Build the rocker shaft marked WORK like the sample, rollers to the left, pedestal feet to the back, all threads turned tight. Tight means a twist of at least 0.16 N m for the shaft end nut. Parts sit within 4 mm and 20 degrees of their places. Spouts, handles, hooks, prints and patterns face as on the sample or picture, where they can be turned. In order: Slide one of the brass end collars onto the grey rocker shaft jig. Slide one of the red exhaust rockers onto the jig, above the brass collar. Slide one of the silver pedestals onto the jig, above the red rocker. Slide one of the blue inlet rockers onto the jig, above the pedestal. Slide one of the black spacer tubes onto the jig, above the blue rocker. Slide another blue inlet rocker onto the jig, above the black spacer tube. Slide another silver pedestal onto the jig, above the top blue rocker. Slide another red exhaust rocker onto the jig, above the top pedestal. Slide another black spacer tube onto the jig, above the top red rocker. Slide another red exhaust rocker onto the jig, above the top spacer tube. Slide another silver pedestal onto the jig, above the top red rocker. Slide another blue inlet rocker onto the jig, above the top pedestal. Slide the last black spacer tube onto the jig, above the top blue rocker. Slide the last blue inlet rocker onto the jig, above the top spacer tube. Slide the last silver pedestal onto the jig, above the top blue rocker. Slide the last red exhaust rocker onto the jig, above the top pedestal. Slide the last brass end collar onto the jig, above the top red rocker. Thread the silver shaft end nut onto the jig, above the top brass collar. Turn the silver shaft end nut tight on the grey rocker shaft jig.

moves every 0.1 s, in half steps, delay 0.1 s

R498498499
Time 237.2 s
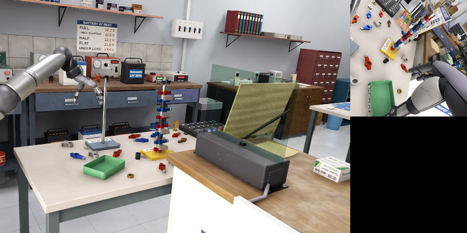C515 R417579565500600500595500530081t513490603i518589604m503590605r489590602e370567494

R498496499
R498490499e500490500
R497480501e500480500
R497468501e500468500
R499458502e500458500
R500448500e499452502
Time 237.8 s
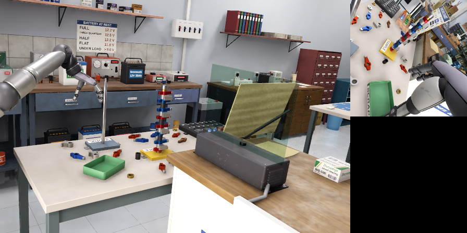C515 R417576565500600500595500530081t513490603i518589604m503590605r489590602e369564494

R500438500e495448507
R498436499e495448509
R497440501e496448505
R497442501e499448504
R498444499e500446500
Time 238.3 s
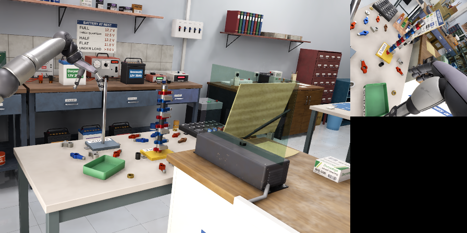C515 R417564565500600500595500530081t513490603i518589604m503590605r489590602e369553495

R498444499e500446500
R498444499e500446500
R500448500e501446498
R500448500e500448500
R500448500e501448498
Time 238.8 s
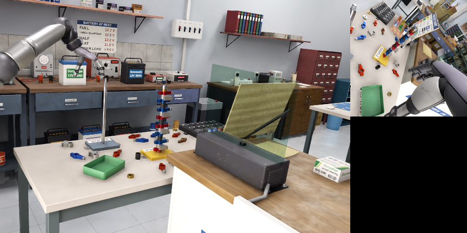C515 R417552565500600500595500530081t513490603i518589604m503590605r489590602e368542495

R498446499e500448500
R497448501e500448500
R497446501e500448500
R498446499e500446500
R498448499e501448498
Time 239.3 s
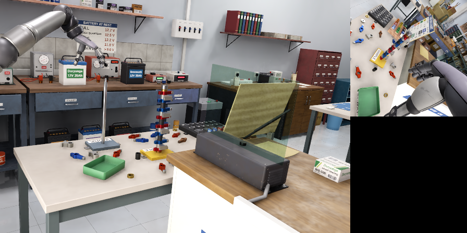C515 R417541565500600500595500530081t513490603i518589604m503590605r489590602e368530495

R498448499e501450498
R498448499e500450500
R498450499e500450500
R497452501e500450500
R497448501e500450500
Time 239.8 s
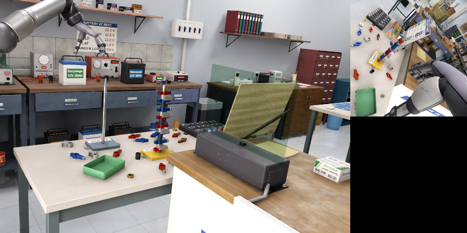C515 R417530565500600500595500530081t513490603i518589604m503590605r489590602e369519495

R500446500e500448500
R500448500e501448498
R498450499e503448497
R498456499e505448493
R498464499e508452490
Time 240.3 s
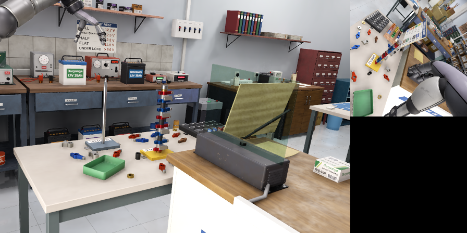C515 R417519565500600500595500530081t513490603i518589604m503590605r489590602e369508495

R498474499e505466493
R497486501e503482497
hold
hold
hold
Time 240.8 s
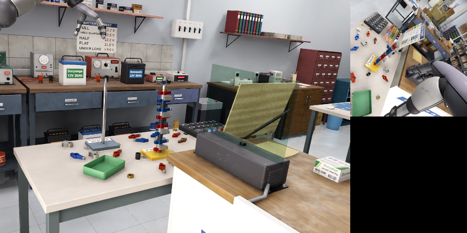C515 R417514565500600500595500530081t513490603i518589604m503590605r489590602e370502494

hold
B498505499
B494514497
B489524495
B484533494
B480541492
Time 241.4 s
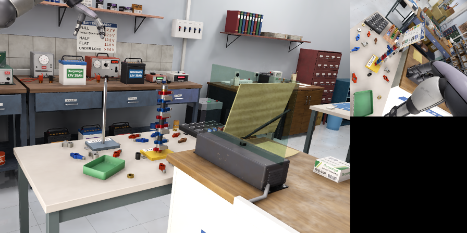C515 R415514568499600500596500529081t513490603i518589604m503590605r489590602e366502498

B478548490
B476554489
B474558489
B472561488
B472562487
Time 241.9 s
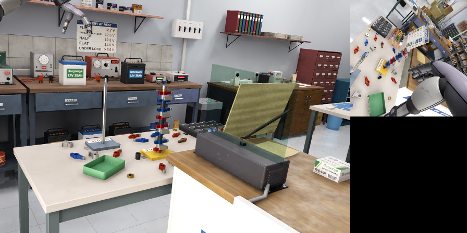C515 R397514586500600500597500526081t513490603i518589604m503590605r489590602e346502517

B472561487
B473559488
B474555489
B477549490
B480542492
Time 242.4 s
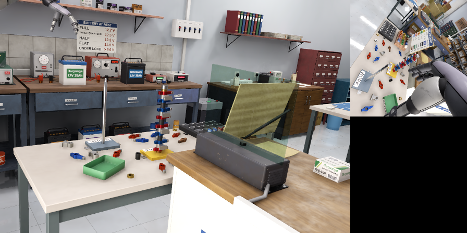C515 R377514609500600500598500521081t513490603i518589604m503590605r489590602e324502541

B484535493
B488527495
B492517497
B497507498
B500504497
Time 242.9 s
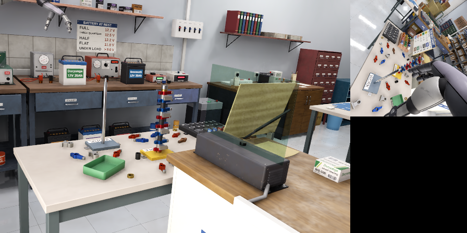C515 R367514622500600500598500519081t513490603i518589604m503590605r489590602e312502555

B502509492
B503517485
B504525478
B505532472
B506539467
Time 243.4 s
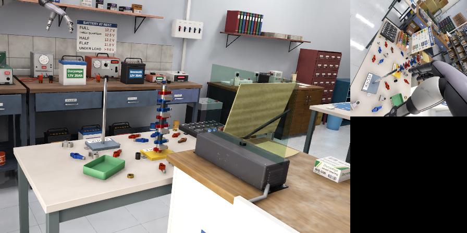C515 R370514622500600500599500515081t513490603i518589604m503590605r489590602e312502559

B507545461
B509550456
B510555452
R501500504 B511559448
B512563444
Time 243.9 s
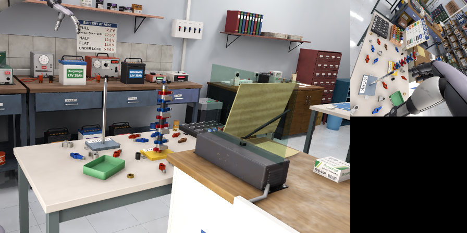C515 R377514628500600500600500500081t513490603i518589604m503590605r489590602e311502574

B513566441
B513569440
B514570439
B514571438
B514571437
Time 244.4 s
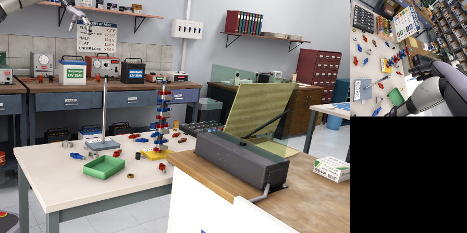C515 R390514633500600500598500478081t513490603i518589604m503590605r489590602e314502595

B514570438
B514568440
B513565442
B512562444
B511559448
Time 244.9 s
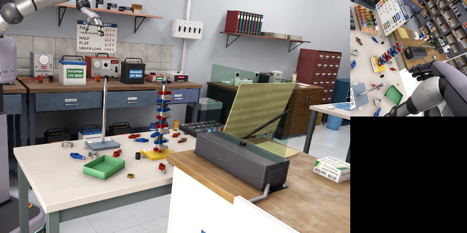C515 R405514636500600500590500456081t513490603i518589604m503590605r489590602e322502616

B510555452
B508549457
B507543462
B506537467
B505531472
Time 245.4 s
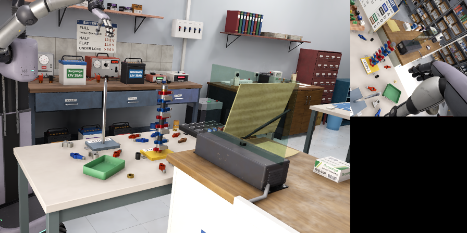C515 R417514636500600500581500441081t513490603i518589604m503590605r489590602e331502631

B504524479
B503517486
B502509492
B501504497
B505505498
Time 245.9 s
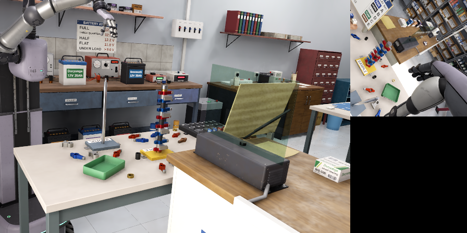C515 R422514635500600500577500436081t513490603i518589604m503590605r489590602e335502636

B511511495
B519519491
B525526489
B530532487
B535536484
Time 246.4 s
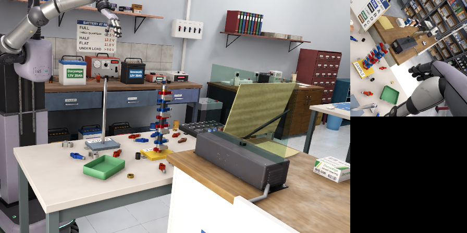C515 R429514633500600500575500434081t513490603i518589604m503590605r489590602e344502636

B540540482
B543543480
B546546479
B548548479
B549550478
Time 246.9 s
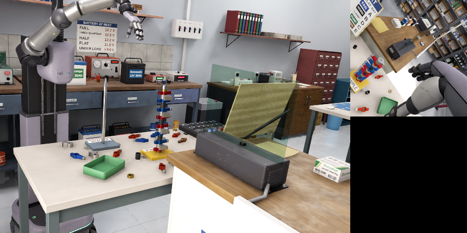C515 R456514626500600500570500429081t513490603i518589604m503590605r489590602e371502635

B549550478
B549549478
B547547479
B544544480
B541541482
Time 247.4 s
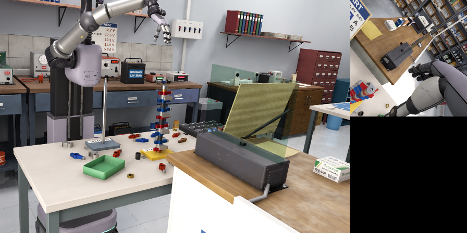C515 R488514616500600500564500423081t513490603i518589604m503590605r489590602e403502632

B537537483
B532532485
B526526488
B520520491
B513514494
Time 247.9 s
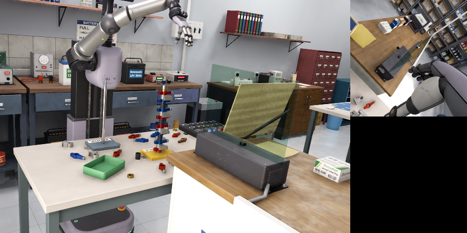C515 R510514606500600500560500420081t513490603i518589604m503590605r489590602e426502628

B507508497
hold
hold
hold
hold
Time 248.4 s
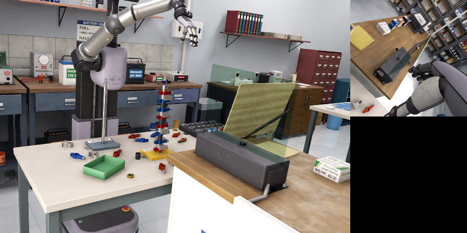C515 R513514605500600500559500419081t513490603i518589604m503590605r489590602e430502627

hold
hold
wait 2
Rm500499500
Ri498500500m500487500r500493501
Ri497500500m500460488r500468497
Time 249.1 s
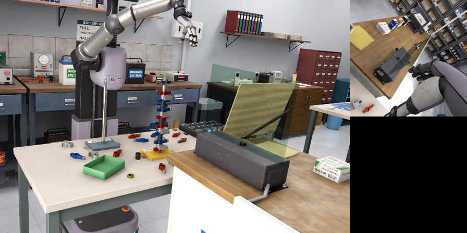C515 R513514605500600500559500419081t513490603i518589604m503589605r489590602e430502627

Ri496500500m501453471r501447476
Rm502462460r502453458
Ri498500500m502483467r502474460
Rr501493476
hold
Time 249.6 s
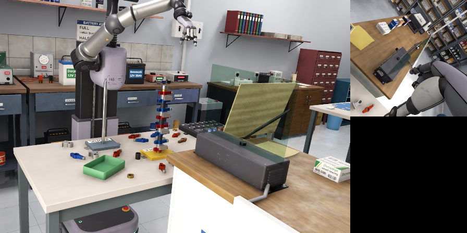C515 R513514605500600500559500419061t513490603i514589604m505538569r491534567e430502627

Rr500500495
R492490504t500508501i500492501r500501496
R479472505t500511501i500489501
R466456507t500513501i500489501
R459450509t500512500i500487500
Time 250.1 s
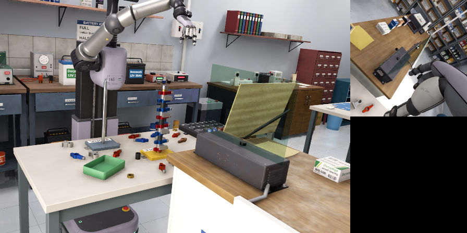C515 R512513605500600500559500419051t513496604i513582605m505537563r492534556e430501627

R461452509t500512500i500489500
R466456507t500512500i500487500m500500499r500500499
R475468506t500503500i500498500m500499500r500499500
R486482503t500510499i500490499m500500499r500500499
Rt500499500i500501500m500500501r500500501
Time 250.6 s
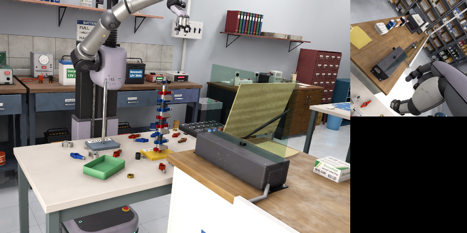C515 R505503606500600500559500419027t513512605i513566605m505537562r492534555e425497628

Rt500499500
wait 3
Ri499501500
R499498502
R499498504
hold
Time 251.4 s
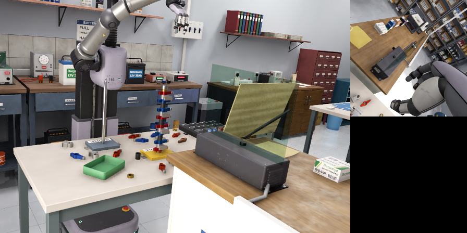C515 R504502606500600500559500419028t513511604i512567605m505537563r492534556e425496628

hold
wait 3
R503500499501502498500
R503502497504506495500
R505506491510512491500
R507510487515516488500
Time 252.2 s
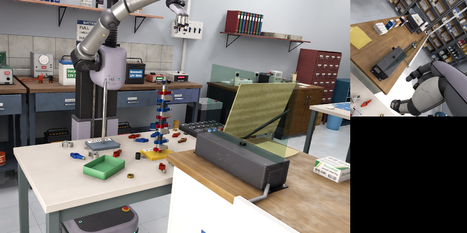C515 R504502606501600501558500418028t513511604i512567605m505537563r492534556e424496627

R509516482519522483500
R513520477524528481500
R515524471529534479500
R516524467534540476500
R518530462537546473500
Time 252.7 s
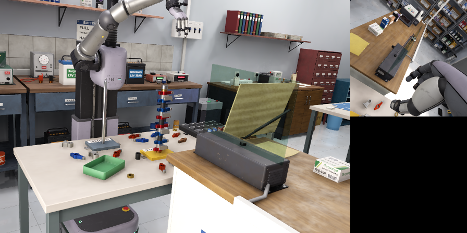C515 R507506602514598514543507410028t513511604i512567605m505537563r492534556e424498623

R517534457541552470500
R516538450548558468500
R515542446552564468500
R513546439556570467500
R513552435560574468500
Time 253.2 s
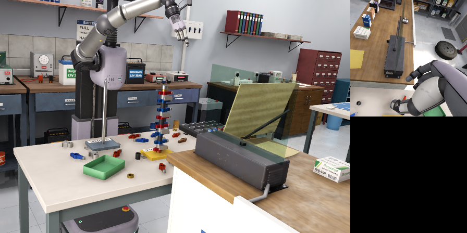C515 R511513593545583533510532406028t513511605i512567605m505537563r492534556e423503616

R510558429564580470500
R506564425568584471500
R500572423571590474500e483536460
R492580421575594476500e479538458
R487586419578598477500e477544458
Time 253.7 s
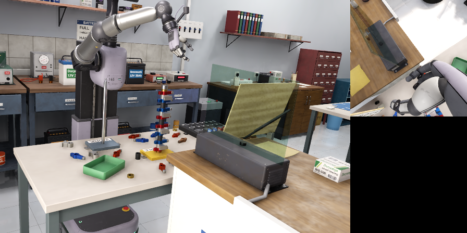C515 R515525577580553528472573438028t513511605i512567605m505537563r492534556e420512606

R480594420580602480500
R473602422583604483500
R465610426586606486500
R459614432587608489500
R452620438587608493500
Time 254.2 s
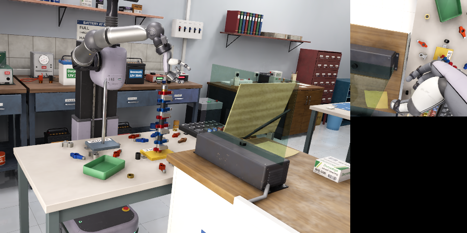C515 R510545558592535485468593517028t513511605i512567605m505537563r492534556e415522597

R447622445589608496500
R444624454591608496500
R441624462590608498500
R438622471587606499500e465558475
R435618479586602503500e462558480
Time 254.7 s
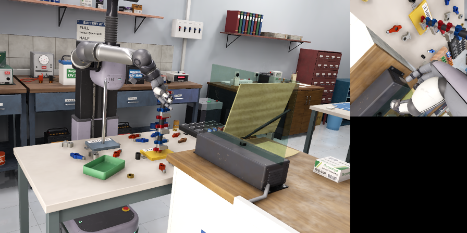C515 R498573544565556448515557581028t513511605i512567605m505537563r492534556e408533590

R436614488584600503500e460558481
R439608493582598504500
R439604497579594505500
R442596501577590504500
R443588505573586505500
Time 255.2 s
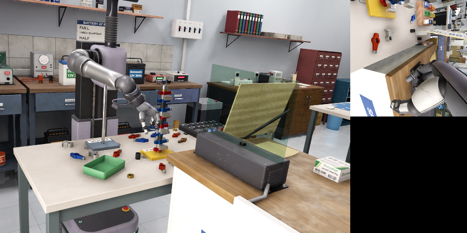C515 R483599541526588460574508567028t513511605i512567605m505537563r492534556e400545587

R447582506568582505500
R451572506564576504500e467536499
R455566507558572504500e467536499
R459558507554566504500e470534500
R462554505547558504500
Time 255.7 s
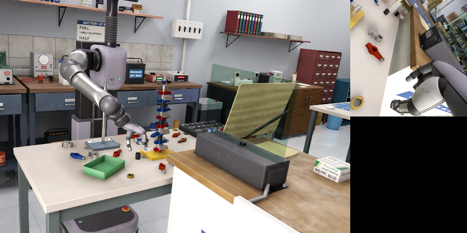C515 R472617543510600500599490511028t513511605i512567605m505537563r492534556e393553586

R466546505544552503500
R471538504537546503500
R475532506531540503500
R479524505525532502500
R483520505518524502500
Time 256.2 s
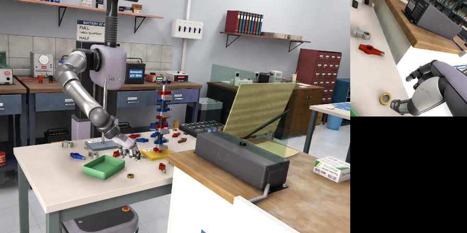C515 R464627544513595527595496470028t513511605i512567605m505537563r492534556e388558586

R489512502513516500500
hold
R497500501502504501500
hold
hold
